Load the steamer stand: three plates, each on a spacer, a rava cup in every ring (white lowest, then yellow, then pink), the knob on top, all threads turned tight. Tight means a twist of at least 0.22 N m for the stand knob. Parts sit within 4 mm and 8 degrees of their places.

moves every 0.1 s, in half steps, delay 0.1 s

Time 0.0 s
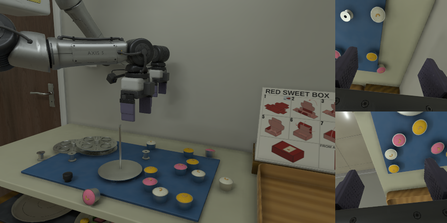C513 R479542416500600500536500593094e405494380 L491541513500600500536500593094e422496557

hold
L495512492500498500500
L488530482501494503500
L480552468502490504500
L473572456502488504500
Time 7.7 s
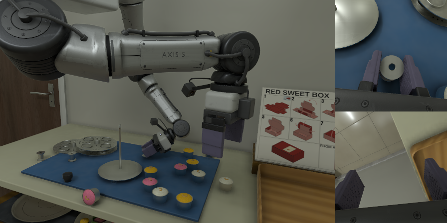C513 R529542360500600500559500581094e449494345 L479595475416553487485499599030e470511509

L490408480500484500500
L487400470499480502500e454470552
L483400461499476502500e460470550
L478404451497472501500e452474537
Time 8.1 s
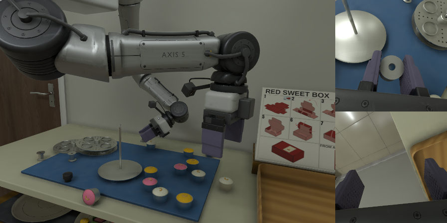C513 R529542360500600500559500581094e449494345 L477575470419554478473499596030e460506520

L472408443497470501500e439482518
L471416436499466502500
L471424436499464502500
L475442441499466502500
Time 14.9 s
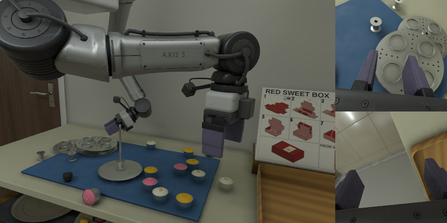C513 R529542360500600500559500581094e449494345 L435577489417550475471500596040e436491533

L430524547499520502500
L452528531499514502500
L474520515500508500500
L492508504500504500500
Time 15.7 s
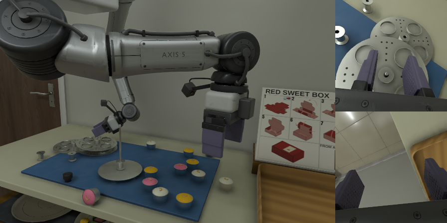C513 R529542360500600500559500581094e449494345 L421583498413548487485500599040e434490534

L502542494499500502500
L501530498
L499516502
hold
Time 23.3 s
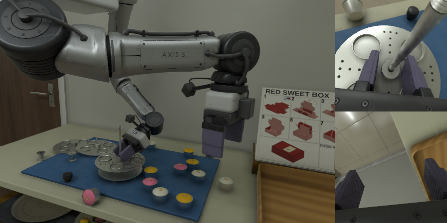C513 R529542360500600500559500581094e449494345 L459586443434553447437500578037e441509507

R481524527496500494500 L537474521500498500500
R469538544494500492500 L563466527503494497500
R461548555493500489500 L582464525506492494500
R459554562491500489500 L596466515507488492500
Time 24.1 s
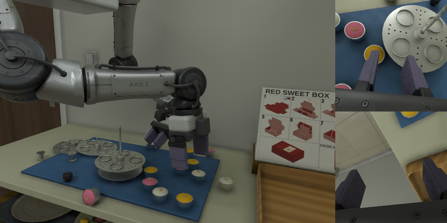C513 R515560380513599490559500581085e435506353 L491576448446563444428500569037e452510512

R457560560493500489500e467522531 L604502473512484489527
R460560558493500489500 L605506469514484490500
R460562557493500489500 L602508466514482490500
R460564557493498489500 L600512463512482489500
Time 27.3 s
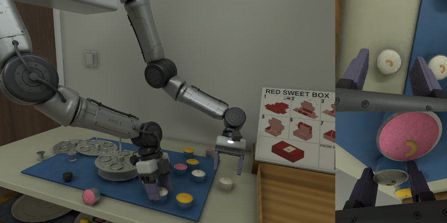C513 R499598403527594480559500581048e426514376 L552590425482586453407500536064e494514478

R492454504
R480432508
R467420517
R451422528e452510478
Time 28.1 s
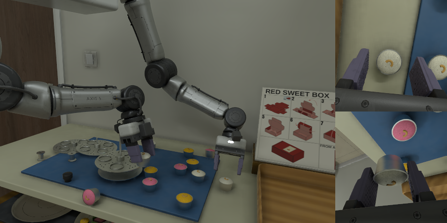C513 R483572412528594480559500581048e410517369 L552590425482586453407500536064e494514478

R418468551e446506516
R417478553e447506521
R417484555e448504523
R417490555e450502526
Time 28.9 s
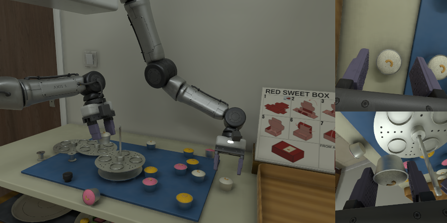C513 R447567436527594480559500581048e388519378 L552590425482586453407500536064e494514478

R486562548e507498542
R514558528
R528542511
R523522501
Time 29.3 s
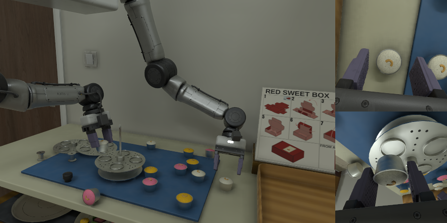C513 R447579445527594479559500581048e389518388 L552590425482586453407500536064e494514478

hold
hold
hold
hold
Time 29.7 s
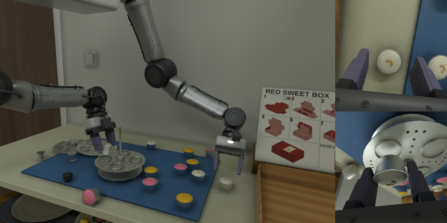C513 R448580445527594480559500581048e390518388 L552590425482586453407500536064e494514478

hold
R500514500 L500526500
R500528500 L500550500
R500530500 L498548499
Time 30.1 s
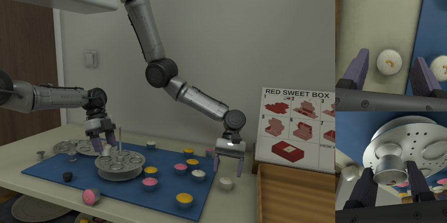C513 R448582445527594480559500581048e390518388 L552594425482586453407500536064e495513476

R498524499 L500534500
L500518500
R500502500
hold
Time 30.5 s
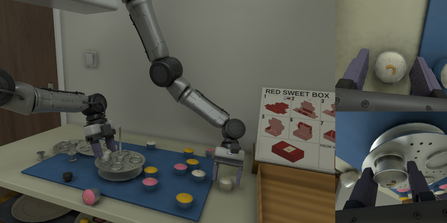C513 R448586444527594480559500581048e391518389 L552600425482586453407500536064e499512472

R500500500500500500510 L500500500502500501482
hold
hold
hold
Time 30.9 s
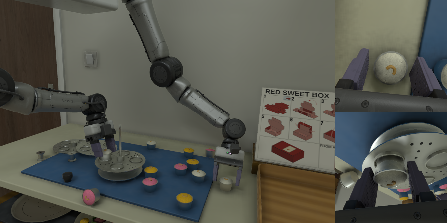C513 R448586444527594480559500581048e391518389 L552600425482587454407499536064e500512471

hold
hold
R500498500 L500496500
R499482497 L497476501
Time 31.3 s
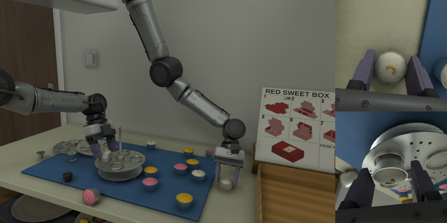C513 R448586444527594480559500581058e391518389 L552600425482587454407499536048e500512471

R496462492500498500500e492502480 L488452504498502499500
R488446477499496497500e483504461 L463434509500508500500
R481440460497492497500 L441426514500514500500
R471446440497490497500 L421430516500516500500
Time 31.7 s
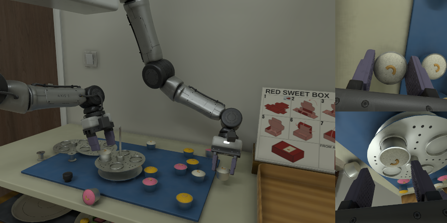C513 R446577441529594480557500582058e389519385 L547589426480587454408500540048e492515479

R467460428497488497500 L409442521500518500500
R463474419497488497500e462488412 L401454520499518502500
R462484416497488495500e465484408 L398462523499518502500
R463492419497488495500e464480410 L395472525499520502500
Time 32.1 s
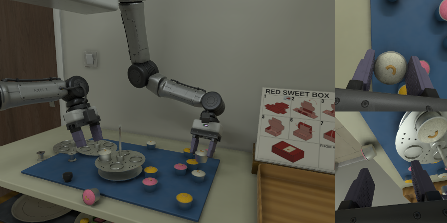C513 R439569426533593481550500587058e381518368 L528577430475587457414500551048e476516493

R464498423497490495500e465476419 L393478526499520502500
R472502438497490497500 L393484524499518502500
R479504453499492497500 L393490524500518500500
R491502476 L393496526500520500500
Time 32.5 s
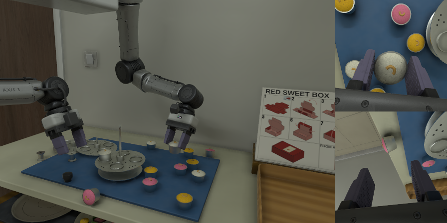C513 R432569411537591482543500590058e373513351 L505572436469587461422500562048e461514504

L393502526499520502500
L397512525499520502500
L404520523500520500500
L425530518500516500500
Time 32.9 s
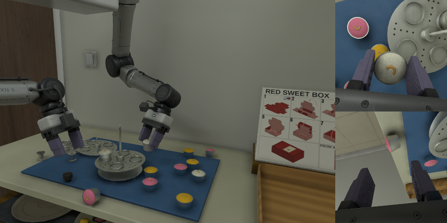C513 R431569409538591483542499591058e372511348 L482574441463587466432500573048e448509513

L452534512499510502500
L480524504
L495508503500502500500
hold
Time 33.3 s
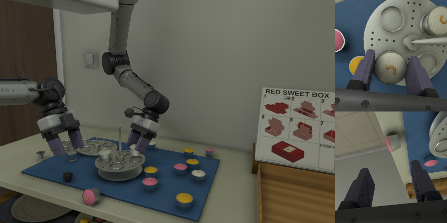C513 R431569409538591483542500591058e372511348 L473579443461587469437500578048e443507515

R500500500
L500502500
L501514498
L501526498
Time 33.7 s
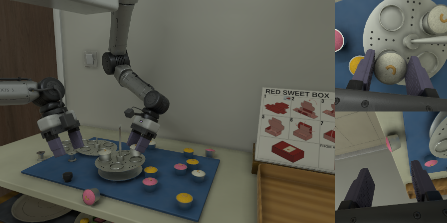C513 R431569409538591483542500591058e372511348 L474580443461587469437500578048e443507515

L501528498
L500524500500500500510
hold
L500504500
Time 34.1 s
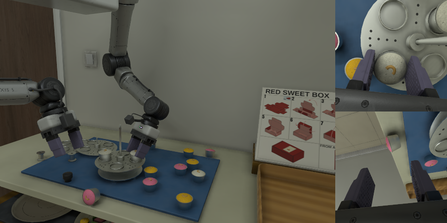C513 R431569409538591483542500591058e372511348 L473585443461587469437500578048e444508513

hold
hold
hold
L499496502
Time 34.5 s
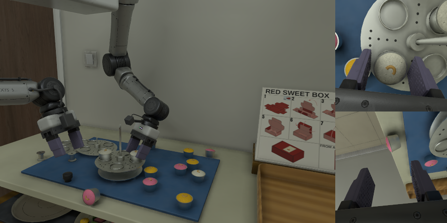C513 R431569409538591483542500591058e372511348 L474585443461587469437500578058e444508512

L500476506
L505458518501500498500
L509450549504500493500
L514456578507500492500
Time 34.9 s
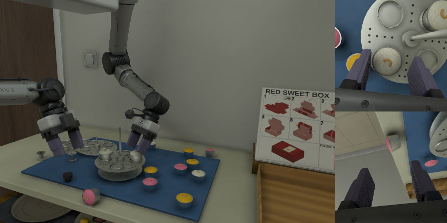C513 R431569409538591483542500591058e372511348 L474579446462587469437500578058e443506515

L516472598508500490500
L519490603508500490506
L518504605508500490500
L520514606507500492500
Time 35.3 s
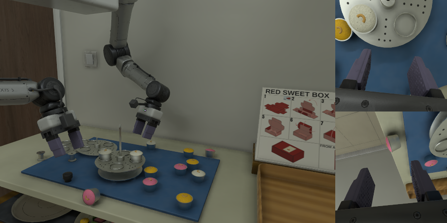C513 R431569409538591483542500591058e372511348 L478575470470592475437500578058e441494532

L519522603509500492500
L519528603509500490500
L518536599508500490500
L516542592508500490500
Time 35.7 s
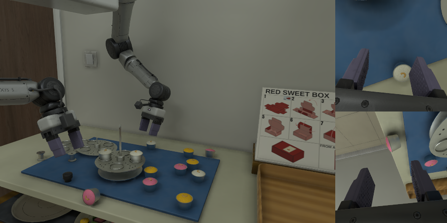C513 R431569409538591483542500591058e372511348 L482581492476595480437500578064e442487540

L512544567507500492500
L507540542506500496500
L505526518
hold
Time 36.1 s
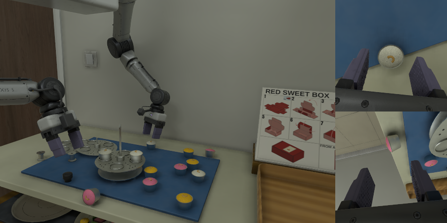C513 R431569409538591483542500591058e372511348 L484588502480597484437500578064e443487541

hold
hold
hold
L500526500
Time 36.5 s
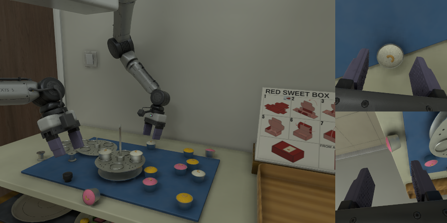C513 R431569409538591483542500591058e372511348 L484589502480597484437500578064e444487540

L499550502
L500550500
L500534500
L500518500
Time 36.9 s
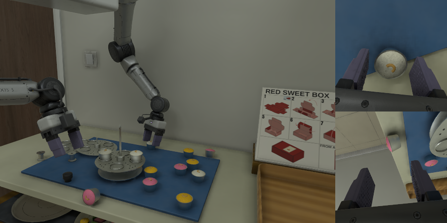C513 R431569409538591483542500591058e372511348 L484597503479597484437500578064e445492537

hold
hold
L500498500500500500482
hold
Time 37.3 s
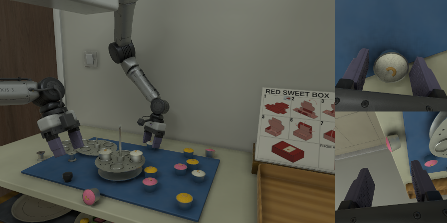C513 R431569409538591483542500591058e372511348 L484599503480597484437500578064e446493535

hold
hold
hold
hold
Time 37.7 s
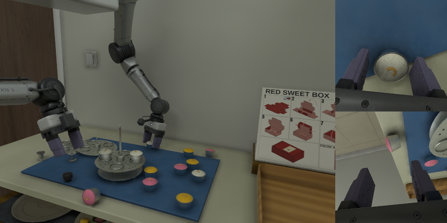C513 R431569409538591483542500591058e372511348 L484599503480597484437500578059e446493535

hold
hold
L500496500
L499476497
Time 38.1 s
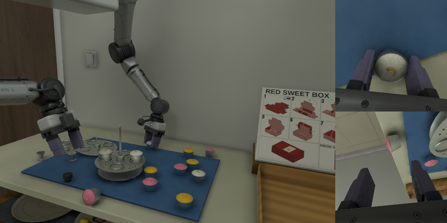C513 R431569409538591483542500591058e372511348 L484599503480597484437500578048e446493535

L496454494
L490432480
L481420462
L470422444
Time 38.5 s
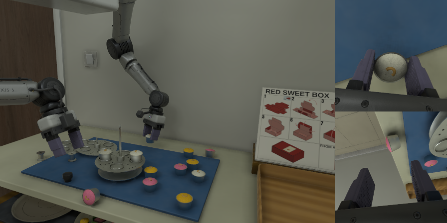C513 R431569409538591483542500591058e372511348 L483587499480597484437500578048e443488539

L462436431
L457452419
L453464411
L452478409
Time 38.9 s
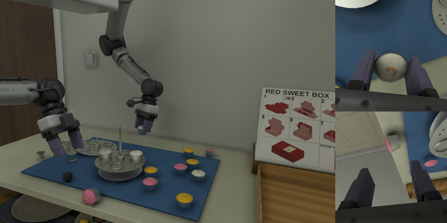C513 R431569409538591483542500591058e372511348 L475574484480597484437500578048e434485538

L452492409
L451508410
L453522417
L467534439
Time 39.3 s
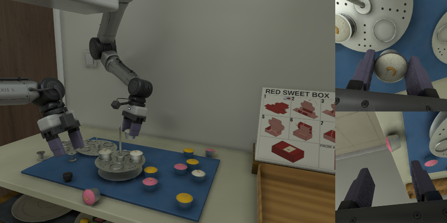C513 R431569409538591483542500591058e372511348 L464574465480597484437500578048e425491528

L482538465498500499500
L494526487
hold
hold
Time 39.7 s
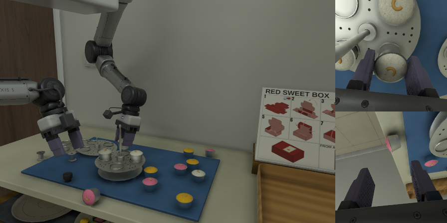C513 R431569409538591483542500591058e372511348 L460580458480597484437500578048e423496519

hold
L500512500
L500526500
L500528500
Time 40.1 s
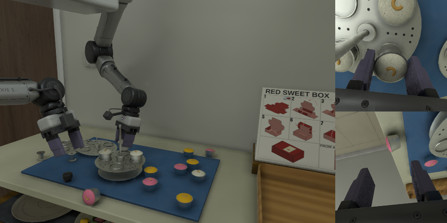C513 R431569409538591483542500591058e372511348 L460582458480597483437500578048e423496519

L500524500500500500510
L500514500
hold
hold
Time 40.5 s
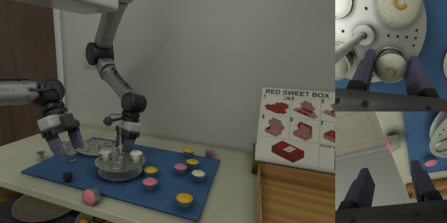C513 R431569409538591483542500591058e372511348 L460586458480596483437500578056e424498517

hold
hold
L502498501
L504480499
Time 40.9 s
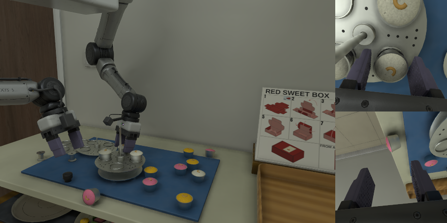C513 R431569409538591483542500591058e372511348 L460586458480597483437500578058e424498517

L514462496503504499500
L537454489504514495500
L562454478504524493500
L581464472504528493500e574534499
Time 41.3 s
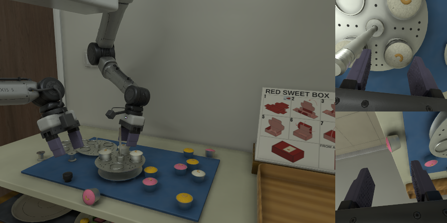C513 R431569409538591483542500591058e372511348 L466578456481597486443500582058e426498519

L588478470504530493500
L592492469505528491500
L590502468505528491506
L593508467503528490500
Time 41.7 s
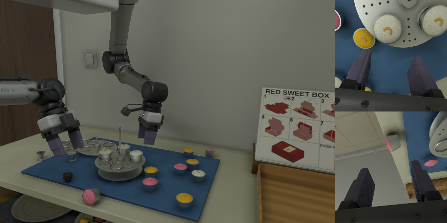C513 R431569409538591483542500591058e372511348 L485574450485599494462500592058e442506517

L592510469502526492500
L590514468502526492500
L590518468501526492500
L590524468501526490500
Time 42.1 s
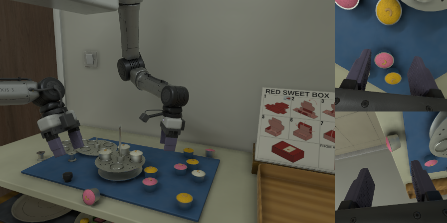C513 R431569409538591483542500591058e372511348 L505577443490599498481500598058e461512509

L590526468501528490500
L584532469499528491500
L577536470499528491500
L557538479501522492500
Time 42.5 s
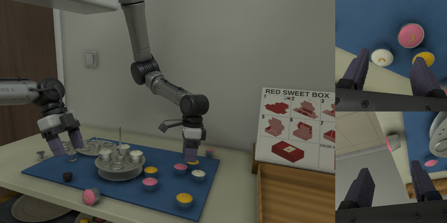C513 R431569409538591483542500591058e372511348 L524584436497600500502500600064e477514500

L535534488500512494500
L516520495499506497500
L504506499
L500500500
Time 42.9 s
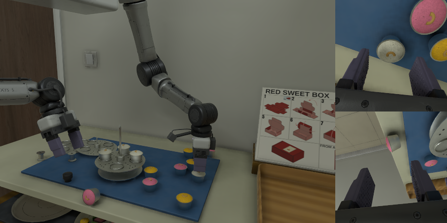C513 R431569409538591483542500591058e372511348 L531589434500600500511500599064e484514495

hold
hold
hold
L498526499
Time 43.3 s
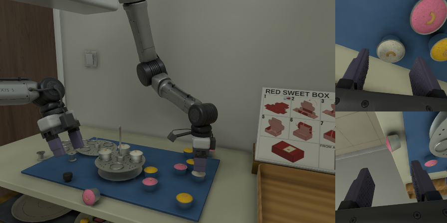C513 R431569409538591483542500591058e372511348 L530589434500600500511500599064e484514495

L498550499
L499550497
L500534500
L499518502
